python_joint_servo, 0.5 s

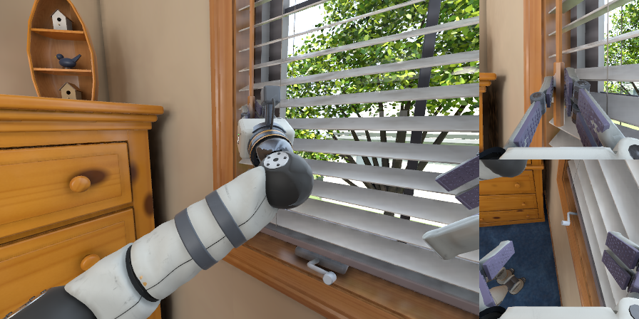R joints 156 73 106 123 116 93 23, 320 -234 1130, 60 32 -73, 58 -81 12, 120. L joints 105 -10 121 75 -30 73 65, 592 -80 1245, 92 3 40, 3 -100 0, 16. Torso joints 399. Camera 142 -9 1220, 98 -10 -17, -10 -100 0
right.servo_j([2.720, 1.273, 1.847, 2.140, 2.029, 1.626, 0.403])
right.gripper.move(0.120)
left.servo_j([1.832, -0.182, 2.119, 1.305, -0.532, 1.265, 1.131])
left.gripper.move(0.016)
torso.move(0.399)

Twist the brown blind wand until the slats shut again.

right.servo_j([2.720, 1.274, 1.847, 2.140, 2.029, 1.625, 0.402])
left.servo_j([1.775, 0.000, 2.169, 1.500, -0.337, 1.011, 1.122])
left.gripper.move(0.031)
